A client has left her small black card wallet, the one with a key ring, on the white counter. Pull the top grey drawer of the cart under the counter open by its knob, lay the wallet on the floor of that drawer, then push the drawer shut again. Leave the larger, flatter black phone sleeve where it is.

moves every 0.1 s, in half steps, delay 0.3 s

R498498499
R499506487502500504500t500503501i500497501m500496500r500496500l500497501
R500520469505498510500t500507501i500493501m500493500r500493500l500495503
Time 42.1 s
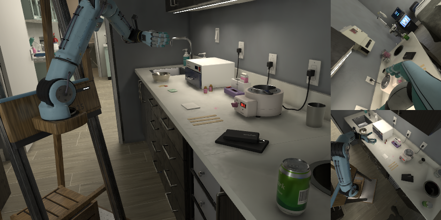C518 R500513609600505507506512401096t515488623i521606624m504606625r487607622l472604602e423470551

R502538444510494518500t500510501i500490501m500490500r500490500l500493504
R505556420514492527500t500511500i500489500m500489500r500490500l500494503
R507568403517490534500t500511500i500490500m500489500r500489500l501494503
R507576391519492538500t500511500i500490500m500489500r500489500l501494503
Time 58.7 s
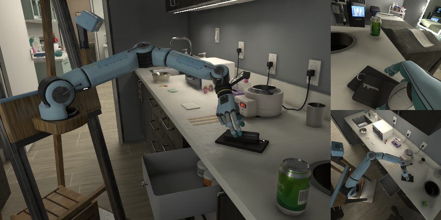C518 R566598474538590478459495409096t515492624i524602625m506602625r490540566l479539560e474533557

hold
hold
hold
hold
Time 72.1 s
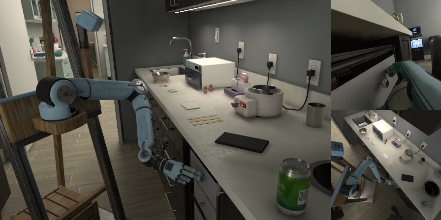C518 R527653487586550497522457413091t515494625i524600625m506599625r490540566l478539560e456579580

R508498505
hold
Ri503497500
hold
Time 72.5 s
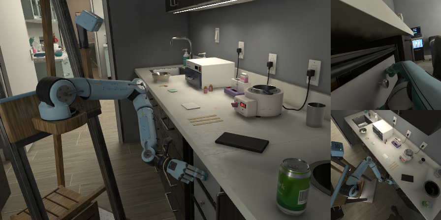C518 R529652487587550496521456413090t515494625i523599626m506599625r490540566l478539560e457579580

R498498503
R482494498
R455488493e487506509
R425484484i501499501e481508516
R408480478i499502500e479514515
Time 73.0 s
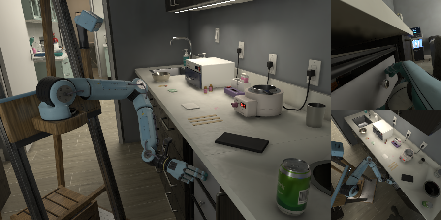C518 R528652487587550497522456413090t515494625i525598625m506599625r490540566l478539560e457578580

R403478475i498502500e482516510
R414480479
R432484484
R457490490
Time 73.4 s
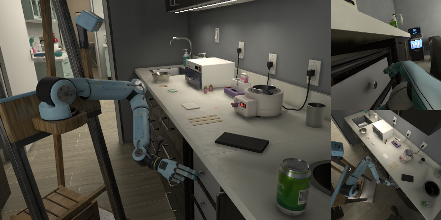C518 R515649484586550498523457413090t515494625i525598626m506599625r490540566l478539560e454580582

R477496495
hold
R496498500
hold
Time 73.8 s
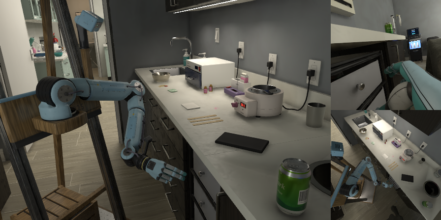C518 R506648482586550498523457413090t515494625i524599626m506599625r490540566l478539560e452581583

hold
hold
hold
hold
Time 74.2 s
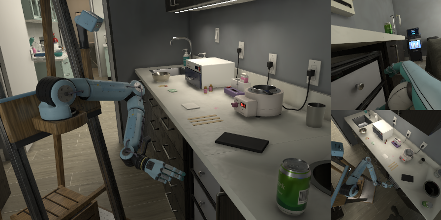C518 R505648482586550498523456413090t515494625i524599626m506599625r490540566l478539560e452582583

hold
hold
hold
hold
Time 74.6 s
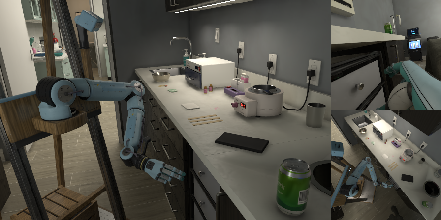C518 R505648482586550498523456413090t515494625i524599626m506599625r490540566l478539560e452582583

done
